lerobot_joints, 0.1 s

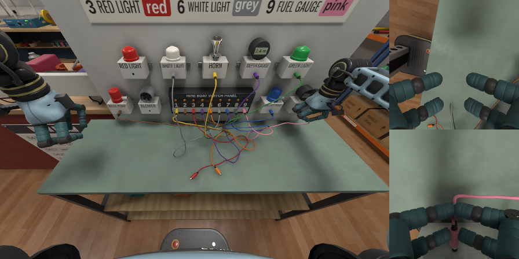R joints 106 58 -111 59 -79 87 90, 545 -482 104, 2 0 -100, 0 100 0, 0, tips 19 -6 108, 19 6 108, -19 11 108, -19 -11 108. L joints 121 80 -94 120 -71 110 59, 363 327 221, 0 0 -100, 96 27 0, 25, tips 19 21 109, 19 -21 109, -19 -21 109, -19 21 109. Torso joints 644. Base. Head 0 48. Camera 132 0 503, 67 0 -75, 0 -100 0
{"right_j1.pos": 106.4, "right_j2.pos": 57.6, "right_j3.pos": -111.4, "right_j4.pos": 59.1, "right_j5.pos": -78.6, "right_j6.pos": 87.0, "right_j7.pos": 89.5, "right_grip.pos": 0, "right_thumb_x.pos": 18.6, "right_thumb_y.pos": -5.7, "right_thumb_z.pos": 107.8, "right_index_x.pos": 18.6, "right_index_y.pos": 6.0, "right_index_z.pos": 107.9, "right_middle_x.pos": -18.6, "right_middle_y.pos": 11.3, "right_middle_z.pos": 108.0, "right_ring_x.pos": -18.6, "right_ring_y.pos": -10.8, "right_ring_z.pos": 108.5, "left_j1.pos": 120.8, "left_j2.pos": 80.1, "left_j3.pos": -93.7, "left_j4.pos": 120.2, "left_j5.pos": -71.3, "left_j6.pos": 109.9, "left_j7.pos": 58.9, "left_grip.pos": 23, "left_thumb_x.pos": 18.6, "left_thumb_y.pos": 20.8, "left_thumb_z.pos": 109.0, "left_index_x.pos": 18.6, "left_index_y.pos": -20.8, "left_index_z.pos": 109.2, "left_middle_x.pos": -18.6, "left_middle_y.pos": -20.8, "left_middle_z.pos": 109.4, "left_ring_x.pos": -18.6, "left_ring_y.pos": 20.6, "left_ring_z.pos": 109.5, "t1.pos": 644.2, "forward.pos": 0.0, "left.pos": 0.0, "turn_left.pos": 0.0, "pan.pos": -0.1, "tilt.pos": 48.0}

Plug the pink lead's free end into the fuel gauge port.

{"right_j1.pos": 105.9, "right_j2.pos": 56.5, "right_j3.pos": -111.2, "right_j4.pos": 57.4, "right_j5.pos": -78.3, "right_j6.pos": 87.0, "right_j7.pos": 89.0, "right_grip.pos": 0, "right_thumb_x.pos": 18.6, "right_thumb_y.pos": 0.9, "right_thumb_z.pos": 102.3, "right_index_x.pos": 18.6, "right_index_y.pos": -4.0, "right_index_z.pos": 100.0, "right_middle_x.pos": -18.6, "right_middle_y.pos": -0.2, "right_middle_z.pos": 99.9, "right_ring_x.pos": -18.6, "right_ring_y.pos": 0.4, "right_ring_z.pos": 99.7, "left_j1.pos": 120.8, "left_j2.pos": 80.0, "left_j3.pos": -93.7, "left_j4.pos": 120.2, "left_j5.pos": -71.3, "left_j6.pos": 109.9, "left_j7.pos": 58.9, "left_grip.pos": 23, "left_thumb_x.pos": 18.6, "left_thumb_y.pos": 21.6, "left_thumb_z.pos": 108.8, "left_index_x.pos": 18.6, "left_index_y.pos": -20.7, "left_index_z.pos": 109.3, "left_middle_x.pos": -18.6, "left_middle_y.pos": -21.3, "left_middle_z.pos": 109.4, "left_ring_x.pos": -18.6, "left_ring_y.pos": 21.2, "left_ring_z.pos": 109.5, "t1.pos": 644.2, "forward.pos": 0.0, "left.pos": 0.0, "turn_left.pos": 0.0, "pan.pos": -0.1, "tilt.pos": 48.0}
